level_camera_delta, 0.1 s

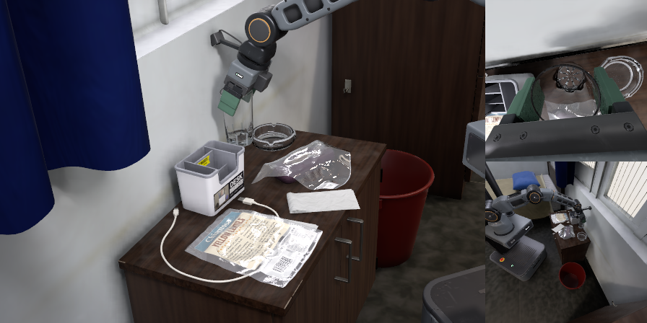R -45 508 1223, -39 90 20, 45 0 89, 70. Camera 1106, -3 47 88, 100 6 0

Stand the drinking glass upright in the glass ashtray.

R531499534500500500490
